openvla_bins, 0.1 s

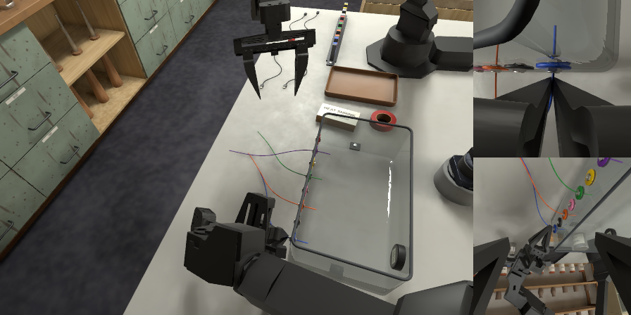R 79 -129 556, 10 98 17, 99 -8 -10, 66. L 83 145 527, 63 12 77, -22 97 4, 1. Camera 561, -8 -61 -79

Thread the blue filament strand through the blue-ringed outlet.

128 128 128 128 128 128 255 128 128 128 128 128 128 62
